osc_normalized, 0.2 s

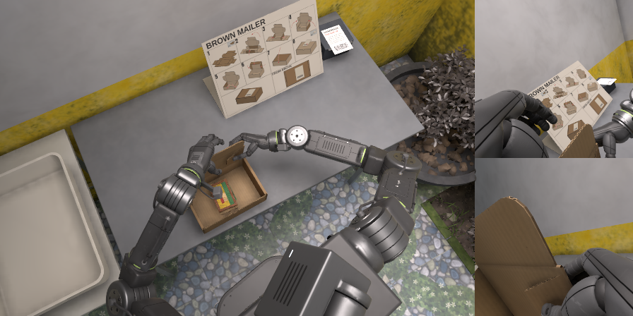R 485 -152 951, -4 91 -42, 98 11 14, 4, tips 11 34 103, 17 51 105, 3 50 104, -11 48 102, -23 62 92. L 459 -86 1110, -4 -47 -88, -73 62 -30, 62, tips 13 -2 105, 17 -77 106, 3 -76 105, -10 -77 102, -23 -77 91. Base. Camera 145 100 2050, 28 -22 -93, -62 -78 0

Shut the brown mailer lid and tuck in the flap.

[0.000, 0.000, 0.000, 0.000, 0.000, 0.000, 1.00, 0.011, 0.043, -0.037, -0.001, -0.024, -0.013, 0.001, -0.019, -0.013, 0.003, -0.010, -0.004, -0.002, -0.008, 0.000, 0.246, -0.084, 0.027, -0.044, 0.075, 0.094, -0.55, 0.000, 0.000, 0.000, 0.000, 0.000, 0.000, 0.000, 0.000, 0.000, 0.000, 0.000, 0.000, 0.000, 0.000, 0.000, 0.000, 0.000, 0.000]
